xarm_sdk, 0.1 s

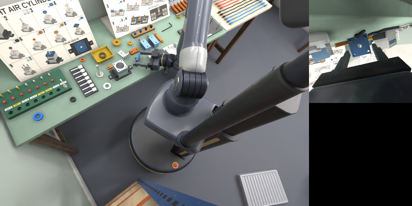R 365 -119 845, 91 26 -31, -28 96 0, 70. Base. Camera 76 396 1608, 10 -40 -91, -85 -52 13
arm.set_servo_cartesian([364.6, -119.0, 845.4, -179.4, 71.7, -163.2])
arm.set_gripper_position(538)
base.move(0.0, 0.0, 0.0)

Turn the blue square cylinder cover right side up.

arm.set_servo_cartesian([365.0, -118.4, 847.3, -179.0, 70.6, -162.9])
arm.set_gripper_position(584)
